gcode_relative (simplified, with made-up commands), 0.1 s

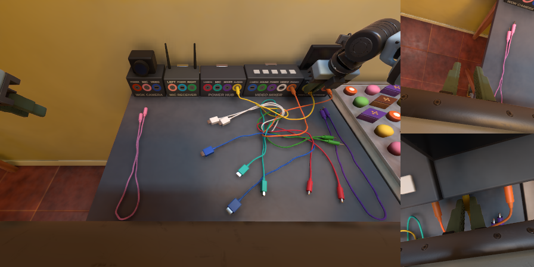R 640 -385 55, 34 0 -94, 0 -100 -1, 11. L 415 348 187, 35 0 -94, 1 -100 1, 25. Base. Head 0 55. Camera 189 0 431, 57 0 -82, 0 -100 0

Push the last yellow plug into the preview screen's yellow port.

T1 G91 G1 X-5.9 Y-0.1 Z0.1 A0.0 B0.6 C-0.3 S0.2
